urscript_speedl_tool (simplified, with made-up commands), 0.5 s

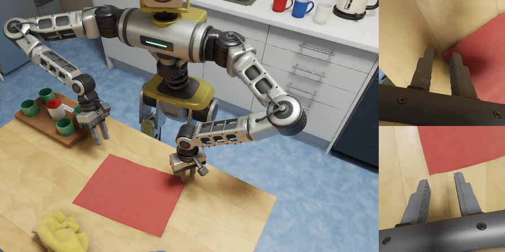R -309 800 695, 18 92 -35, -38 -26 -89, 33. L 2 857 575, 1 100 0, -94 1 -35, 22. Base. Camera 1691, 1 72 69, 100 -1 0

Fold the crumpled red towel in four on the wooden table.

right: speedl(in_tool([0.000, 0.000, 0.000, 0.00, 0.00, 0.00]), a=5)
right: rq_move(179)
left: speedl(in_tool([0.001, -0.007, -0.069, -0.01, 0.00, 0.22]), a=5)
left: rq_move(204)
set_base([0.000, 0.000, 0.000])
